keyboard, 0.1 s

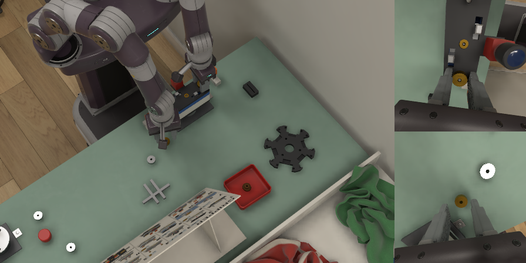R -146 1785 845, 0 100 1, -97 0 -22, 38. L -37 1722 990, 0 100 -2, -53 1 85, 30. Base. Camera 1833, -3 90 43, 100 3 0

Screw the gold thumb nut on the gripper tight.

L> q13
